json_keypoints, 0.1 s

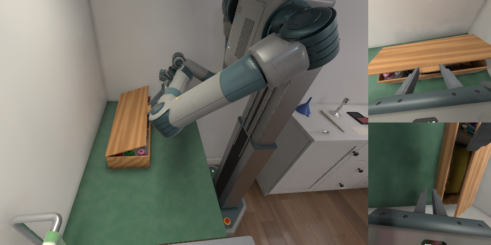R 367 -330 909, 30 1 -95, 95 0 30, 16. L 438 -150 956, 62 0 -79, 0 -100 0, 70. Camera 429 639 1546, -17 -74 -65, -98 13 12
{"right": {"points": [329.9, -330.3, 1023.0, 349.2, -329.7, 903.2, 383.8, -329.6, 914.3]}, "left": {"points": [364.5, -149.8, 1050.6, 438.4, -194.9, 956.1, 438.4, -105.0, 956.1]}}

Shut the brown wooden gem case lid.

{"right": {"points": [329.9, -330.2, 1023.2, 349.2, -329.6, 903.4, 383.8, -329.5, 914.5]}, "left": {"points": [353.3, -149.7, 1027.8, 428.2, -191.6, 933.8, 428.2, -106.7, 934.3]}}
